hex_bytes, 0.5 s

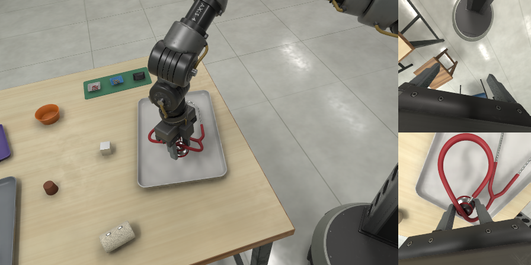R -98 671 554, 0 100 0, 58 0 81, 45. L 477 469 252, 0 100 0, 87 0 -49, 110. Camera 747, -5 74 67, 100 7 0

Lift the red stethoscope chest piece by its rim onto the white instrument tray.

89D8AF546800800800B0B800801800800800800000
